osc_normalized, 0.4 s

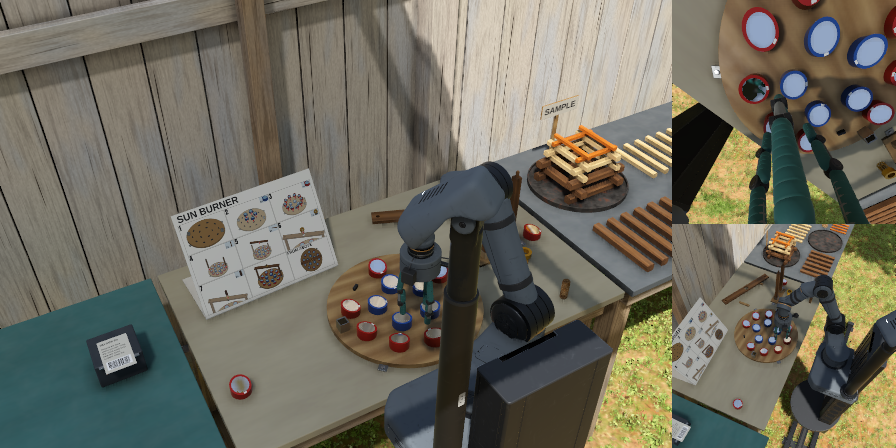R 405 -81 101, 0 0 -100, 100 0 0, 64. Base. Camera -670 672 1409, 71 -35 -62, -47 -88 -4

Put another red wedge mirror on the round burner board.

[0.087, 0.595, -0.033, 0.000, 0.000, 0.000, -0.01, 0.000, 0.000, 0.000]
